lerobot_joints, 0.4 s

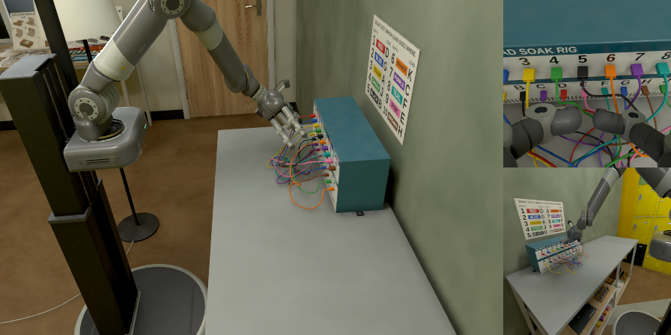R joints 7 38 33 118 67 -44 56, 701 144 212, 74 -6 -67, -12 -99 -3, 9, tips 0 -17 158, 30 125 157, 0 15 160, -30 124 158. Torso joints 889. Base. Camera 477 -1133 893, 3 83 -55, 100 -7 -5
{"j1.pos": 7.5, "j2.pos": 38.3, "j3.pos": 32.6, "j4.pos": 118.4, "j5.pos": 67.4, "j6.pos": -44.2, "j7.pos": 55.8, "grip.pos": 6, "thumb_x.pos": 0.0, "thumb_y.pos": -17.2, "thumb_z.pos": 157.8, "index_x.pos": 30.3, "index_y.pos": 124.7, "index_z.pos": 157.0, "middle_x.pos": 0.0, "middle_y.pos": 15.3, "middle_z.pos": 160.0, "ring_x.pos": -30.3, "ring_y.pos": 123.8, "ring_z.pos": 157.8, "t1.pos": 889.1, "forward.pos": 0.0, "left.pos": 0.0, "turn_left.pos": 0.0}

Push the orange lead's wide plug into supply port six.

{"j1.pos": 15.1, "j2.pos": 34.2, "j3.pos": 32.3, "j4.pos": 122.7, "j5.pos": 58.0, "j6.pos": -38.1, "j7.pos": 55.5, "grip.pos": 8, "thumb_x.pos": 0.0, "thumb_y.pos": -19.0, "thumb_z.pos": 157.8, "index_x.pos": 30.3, "index_y.pos": 125.1, "index_z.pos": 157.2, "middle_x.pos": 0.0, "middle_y.pos": 17.1, "middle_z.pos": 159.9, "ring_x.pos": -30.3, "ring_y.pos": 125.5, "ring_z.pos": 156.8, "t1.pos": 889.1, "forward.pos": 0.0, "left.pos": 0.0, "turn_left.pos": 0.0}
